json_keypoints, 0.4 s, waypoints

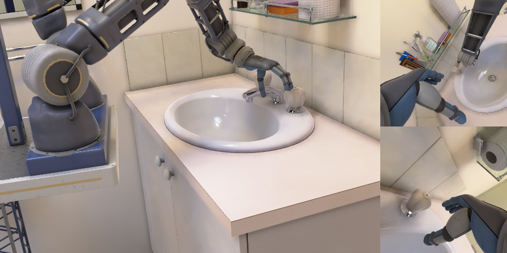R 756 97 942, 24 -25 -94, 69 -64 35, 72, tips 12 -3 104, 17 81 106, 3 82 105, -11 82 102. L 487 316 1209, 0 0 -100, -100 0 0, 81, tips 13 10 103, 18 -89 104, 3 -89 105, -11 -90 102. Camera 358 -1109 1316, 11 93 -35, 98 -15 -9
{"right": {"points": [727.3, 127.2, 1054.2, 724.6, 126.1, 925.7, 787.5, 67.5, 957.7], "thumb": [12.5, -2.8, 104.3], "index": [17.3, 81.3, 105.6], "middle": [3.1, 81.6, 105.5], "ring": [-10.6, 81.9, 102.2]}, "left": {"points": [487.0, 316.2, 1329.4, 436.5, 316.2, 1209.5, 537.1, 316.2, 1209.3], "thumb": [12.6, 10.3, 103.3], "index": [17.8, -89.0, 104.3], "middle": [3.4, -89.5, 105.3], "ring": [-10.6, -90.1, 102.1]}}

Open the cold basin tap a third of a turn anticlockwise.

{"right": {"points": [784.7, 149.8, 1037.3, 788.7, 145.3, 909.0, 844.0, 81.9, 945.8], "index": [17.3, 81.2, 105.6], "middle": [3.1, 81.5, 105.4]}, "left": {"points": [486.9, 316.4, 1329.2, 436.4, 316.4, 1209.3, 537.0, 316.4, 1209.2]}}
